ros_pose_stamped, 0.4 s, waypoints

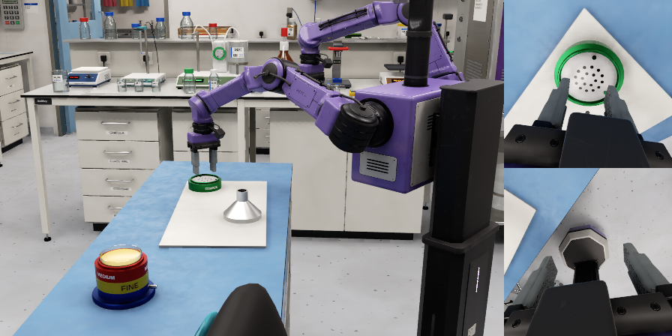R 509 -123 269, 0 0 -100, 0 -100 0, 94. L 657 220 71, 0 0 -100, -28 -96 0, 50. Camera -724 1392 606, 68 -68 -28, -71 -70 -1
right_pose: {position: {x: 0.5088, y: -0.1233, z: 0.2685}, orientation: {x: -1.000, y: 0.000, z: 0.000, w: 0.000}}
right_gripper: {position: 0.0940}
left_pose: {position: {x: 0.6569, y: 0.2201, z: 0.0713}, orientation: {x: -0.990, y: 0.141, z: 0.001, w: 0.000}}
left_gripper: {position: 0.0497}

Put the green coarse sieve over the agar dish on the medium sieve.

right_pose: {position: {x: 0.5084, y: -0.1229, z: 0.2688}, orientation: {x: -1.000, y: 0.000, z: 0.000, w: 0.000}}
left_pose: {position: {x: 0.6589, y: 0.2184, z: 0.0692}, orientation: {x: -0.990, y: 0.141, z: -0.002, w: 0.000}}
